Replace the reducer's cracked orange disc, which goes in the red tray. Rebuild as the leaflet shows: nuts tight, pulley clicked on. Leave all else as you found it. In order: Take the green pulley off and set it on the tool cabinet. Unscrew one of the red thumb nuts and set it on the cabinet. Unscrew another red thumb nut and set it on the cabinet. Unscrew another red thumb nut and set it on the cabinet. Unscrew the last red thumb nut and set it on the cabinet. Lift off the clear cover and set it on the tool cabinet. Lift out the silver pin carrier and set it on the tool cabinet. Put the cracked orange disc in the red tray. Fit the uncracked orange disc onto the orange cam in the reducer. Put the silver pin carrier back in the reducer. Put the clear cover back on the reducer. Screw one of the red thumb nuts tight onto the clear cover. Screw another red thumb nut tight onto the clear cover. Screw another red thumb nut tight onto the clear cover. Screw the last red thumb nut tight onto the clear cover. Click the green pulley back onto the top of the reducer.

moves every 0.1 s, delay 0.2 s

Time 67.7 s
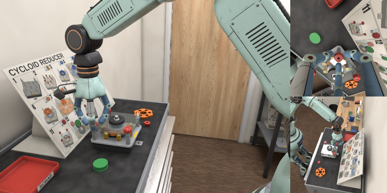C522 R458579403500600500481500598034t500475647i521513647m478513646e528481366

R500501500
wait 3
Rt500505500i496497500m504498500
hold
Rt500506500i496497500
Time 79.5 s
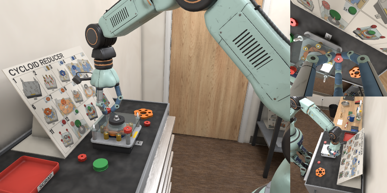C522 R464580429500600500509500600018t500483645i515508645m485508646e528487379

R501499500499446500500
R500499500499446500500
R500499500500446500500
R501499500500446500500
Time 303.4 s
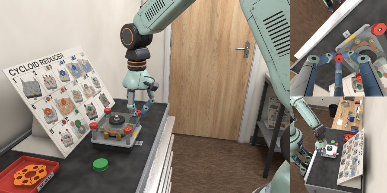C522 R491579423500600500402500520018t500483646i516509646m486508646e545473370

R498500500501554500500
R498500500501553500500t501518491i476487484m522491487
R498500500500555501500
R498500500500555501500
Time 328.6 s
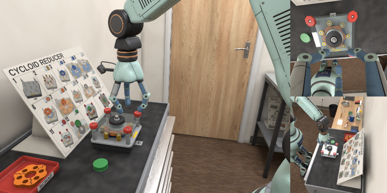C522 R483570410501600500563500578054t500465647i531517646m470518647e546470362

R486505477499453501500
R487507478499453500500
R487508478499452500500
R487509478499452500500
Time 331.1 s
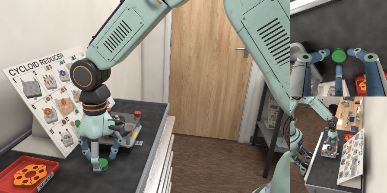C522 R466597380500600500415500448054t500465647i531517646m470518647e529478358

hold
R500500500
hold
Rt500505500i495498500m504497500
Ri491495500
R500501500t500505500i495497500m504497500
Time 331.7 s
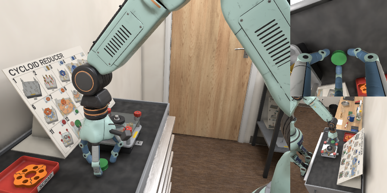C522 R466598380500600500414500448054t500465647i530517646m470518647e528479358

Rt500505500i496498500m504497500
Rt500505500i497499500m504497500
Rm504497500
Rt500507497i490495496m509495496
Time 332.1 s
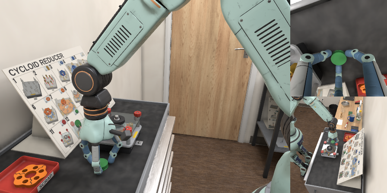C522 R466598380499600500414500448041t500472647i524514646m475515647e528479358

Rt500517492i478487488m522487488
R500499500t500524488i470482481m530482481
R500489501t500522489i472484483m528484483
R501478503500499500500t500524488i470483481m530482481
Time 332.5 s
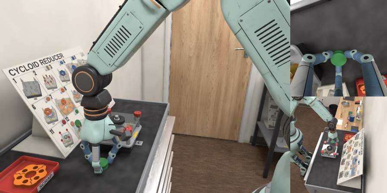C522 R466598380500600500414500448033t500476645i521511645m478513645e528479358

R503466511500497500500
R505457520500496499500
R507457529500494499500
R508460536500492500500
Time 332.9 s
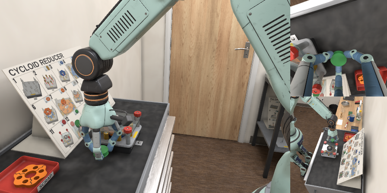C522 R467582386500600500417500444032t500476645i521511645m478513645e535474358

R510466541500491500500
R511470544500490499500
R510475542500490499500t500523488i471484481m529483482
R508482536500492500500
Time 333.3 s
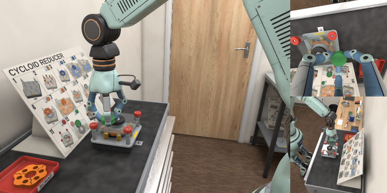C522 R472567404500600500426500433032t500476645i521511645m478513645e541472361

R505497523500495500500
R503508512501497500500
R501509504t500524488i469484480m530482481
hold
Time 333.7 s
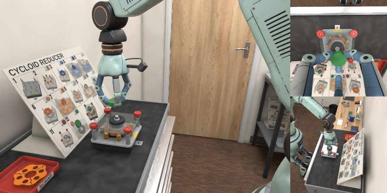C522 R474567413500600500431500428032t500477645i521511645m478513645e541473366

hold
hold
hold
R501506499
R501513499500500499500
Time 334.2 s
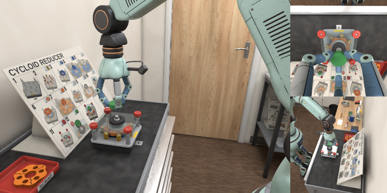C522 R474567413500600500431500428032t500477645i520512645m478513645e541473366

R501514499
R500512499
R500510500
R500510500
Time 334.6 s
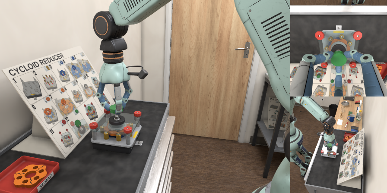C522 R475572412501600500431501428032t500477645i520512645m478513645e539474366

R501510500
R500509500
R500505500
Rt500523488
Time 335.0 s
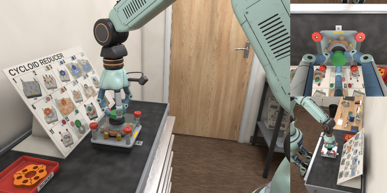C522 R475577412501600500431501428032t500477645i520512645m478513645e538475367

R500500500
hold
Rt500518492i476487487m524486487
Rt500506498i491495497m509495497
Rt500499500i501500500m499500500
Rt500497500i502501500m497501500
Rt500497500i503502500m497502500
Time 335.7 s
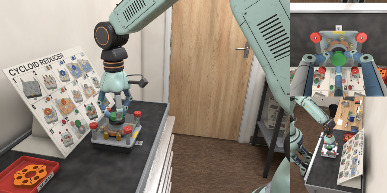C522 R474577412500600500431500428035t500475646i522512646m477513646e538475367

Rm498501500
hold
Rt500498500i502501500
R500499500t500497500i502502500
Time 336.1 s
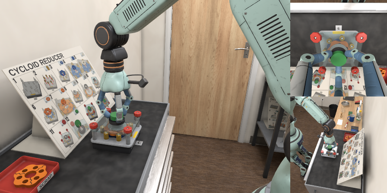C522 R475577412501600500431501428041t500472646i525514646m474515646e538475367

R500494500t500497501i503502501m499501501
R500489500m498501501
R500488500t500498501
R500490500
hold
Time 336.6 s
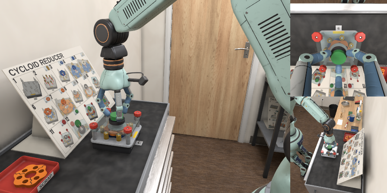C522 R475574412500600500431501428046t500469646i527516647m473516646e539475367

R500499500
hold
hold
Rt500512500i490494500m510494500
hold
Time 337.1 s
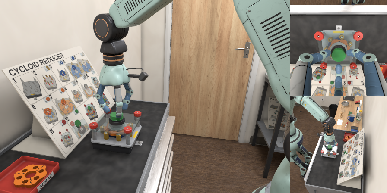C522 R475572412501600500431501428047t500468647i527516647m473516646e539474366

Rt500512500i490494500m510494500
Rt500507497i490494496m509495496
Rt500502500i497498500m503498500
Rt500509496i489494494m511494495
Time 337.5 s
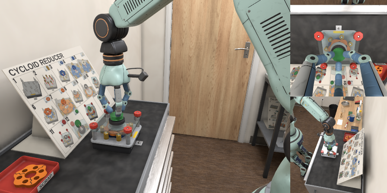C522 R475572412501600500431501428022t500482646i516509646m483510646e539474366

R500501500t500499502i502501502m499501502
R500503500t500507497i490494495m509495495
R500505500t500496502i505503503m495503503
R500505500t500497501
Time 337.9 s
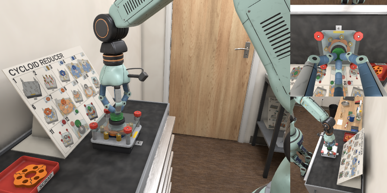C522 R475573412500600500431501428008t500487645i509505644m490506643e539474367

R500504500
Rt500496502i505503502m495503502
Rt500495502i505503502m495503502
Ri506503502m494503502
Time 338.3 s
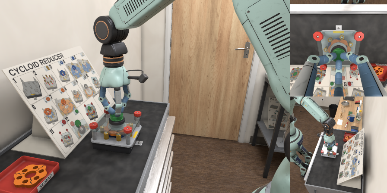C522 R474574412500600500431501428015t500485645i513508645m487508645e539475367

Rt500494503m494503503
Ri506503503m494503503
Rt500493503m494503503
R500501500t500480502i517510502m482510502
R500497500t500468500i527515500m472516500
R501487500i528516499m471516499
R502475499t500493499i510506499m486508499
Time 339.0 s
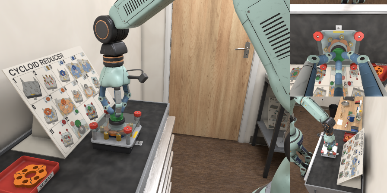C522 R474573412500600500431501428035t500473648i522513647m479512647e539475367

R507466498t500505500i498499500m501499500
R513463497i493496500m508496500
R515468497
R513476497
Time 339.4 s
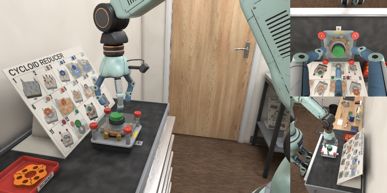C522 R478560411500600500431500428067t500460647i536521647m463521647e545471363

R508486498m502499500
R503495499
R500499500
hold
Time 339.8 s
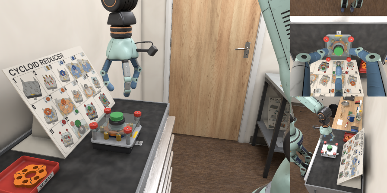C522 R481553410500600500431500428061t500461647i534519646m467519646e549468360

hold
hold
hold
hold
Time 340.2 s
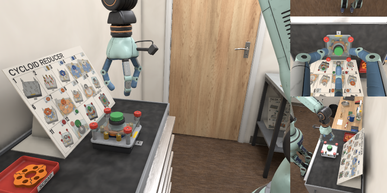C522 R481553410500600500431501428061t500461647i534519646m467519646e549468360

hold
hold
hold
hold
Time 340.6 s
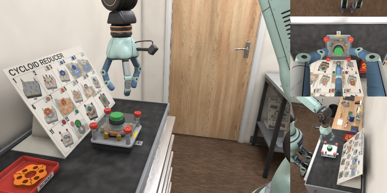C522 R481553410500600500431501428061t500461647i534519646m467519646e549468360

hold
hold
hold
hold
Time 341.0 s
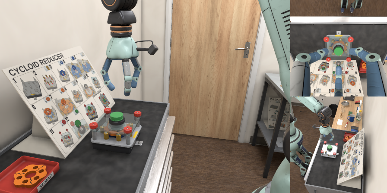C522 R481553410500600500431501428061t500461647i534519646m467519646e549468360

done
